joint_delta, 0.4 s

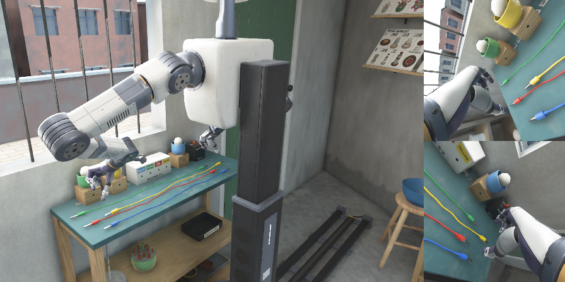R joints 10 54 -62 125 -12 -86 62, 365 -281 115, 0 -43 -90, 100 0 0, 48, tips 15 3 125, 15 86 122, 6 44 75, -10 40 66, -21 39 60. L joints 23 66 -76 124 -6 -75 71, 375 339 116, 2 42 -91, -100 3 0, 45, tips 15 -3 126, 15 -83 117, 6 -44 74, -10 -40 67, -21 -39 60. Torso joints 840. Base. Camera -660 855 711, 63 -70 -34, -74 -67 1

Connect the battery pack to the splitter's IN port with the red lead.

R475380426342349444492479t501514483i502482486m500500500r500500500l500500500 L463424441349374475509485t500490484i501512491m500500500r500500500l500500500 T502 B500500500
